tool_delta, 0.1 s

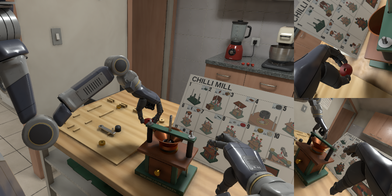R 184 358 416, -17 75 64, 1 -64 77, 96, tips 15 -12 123, 21 106 124, 4 106 125, -13 107 122, -28 104 102. L 21 393 698, 0 100 1, -97 0 -23, 30, tips 15 -22 124, 24 -67 126, 6 -67 125, -10 -41 57, -22 -41 52. Base. Camera 1392, 1 40 92, 100 -3 0

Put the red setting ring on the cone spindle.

R500500500500500500500 L536494463500500486485t502484497i499508498m500505498r500498499l500500500
